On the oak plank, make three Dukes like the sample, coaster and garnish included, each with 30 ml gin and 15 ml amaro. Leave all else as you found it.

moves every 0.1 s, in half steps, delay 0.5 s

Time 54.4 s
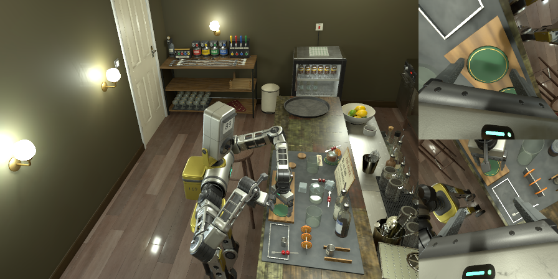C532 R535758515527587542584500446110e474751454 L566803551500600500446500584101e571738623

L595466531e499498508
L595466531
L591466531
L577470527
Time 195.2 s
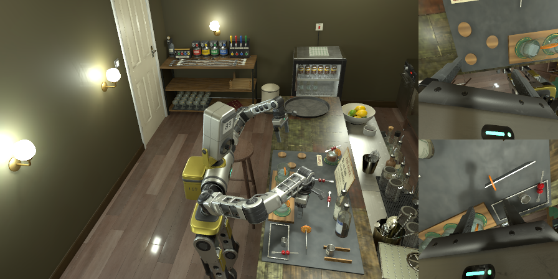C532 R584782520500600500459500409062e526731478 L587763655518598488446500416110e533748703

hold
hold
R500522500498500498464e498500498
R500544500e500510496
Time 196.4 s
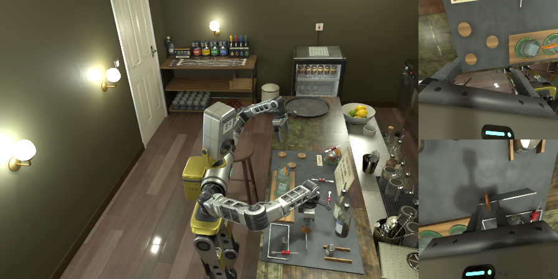C532 R588795513500600499479499402026e527738476 L587763655518598488446500416110e533748703

hold
hold
hold
hold
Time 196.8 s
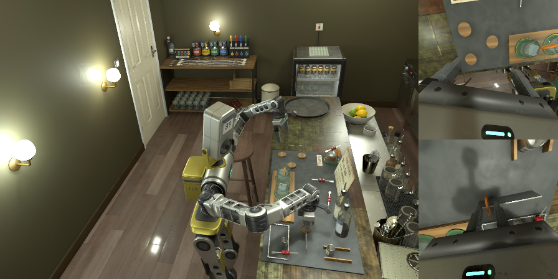C532 R588799513500600499480499402026e527739475 L587763655518598488446500416110e533748703

hold
R500500500500500500496
hold
R500500500500500500497
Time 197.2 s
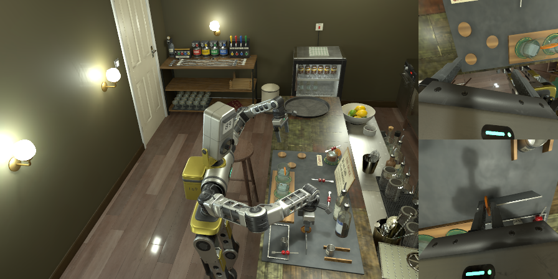C532 R588799513500600499480499402013e527739475 L587763655518598488446500416110e533748703

hold
R500500500500500500497
hold
hold
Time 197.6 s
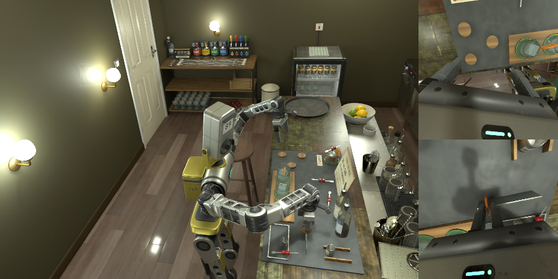C532 R588799513500600499480499402008e527739475 L587763655518598488446500416110e533748703

R500500500500500500505
hold
hold
hold
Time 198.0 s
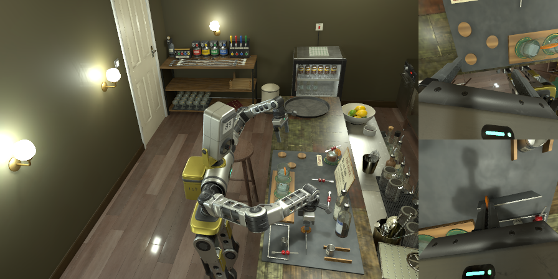C532 R588799513500600499480499402003e527739475 L587763655518598488446500416110e533748703

hold
R500474500
R500444502500502500500
R499418510500504500500
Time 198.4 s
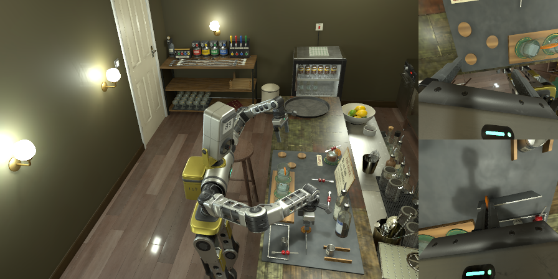C532 R588798513500600499480499402004e527739475 L587763655518598488446500416110e533748703

R498408520500508500500e499458522
R492420547500518500500e504456531
R487444573500530500500e514462538
R485470589500536500500e519470543
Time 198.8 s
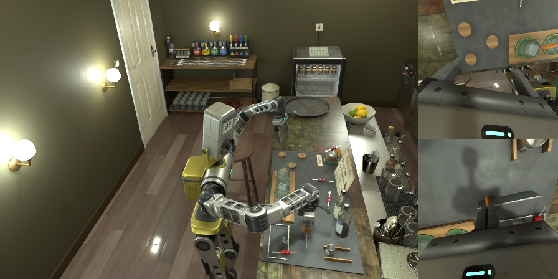C532 R588797513500600499479499402004e527739475 L587763655518598488446500416110e533748703

R487486593502536500500e521474545
R485492593502536500500e521476547
R485492591502538500500e520476549
R485492591500538500500e520478553
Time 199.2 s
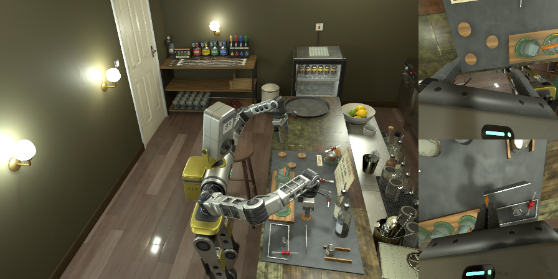C532 R587779518500600500472500404004e527731480 L587763655518598488446500416110e533748703

R485494593500538500500e519478559
R485494593502538500500e517478562
R487492589502536500500
R486494581500532500500
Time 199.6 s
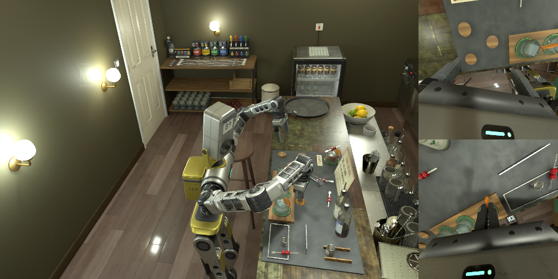C532 R584774537500600500448500415004e531725489 L587763655518598488446500416110e533748703

R489494571500528500500
R492496549500520500500
R495496528502512500500
R499498512502506498500
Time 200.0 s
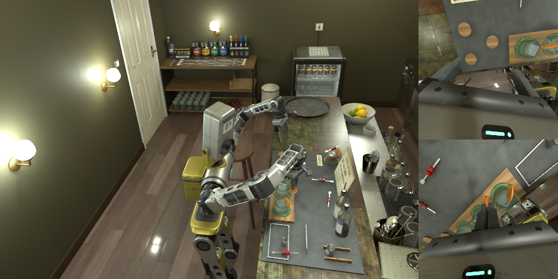C532 R581773557500600500426500432004e535720502 L587763655518598488446500416110e533748703

R499500506
R500500502500502500500
hold
hold
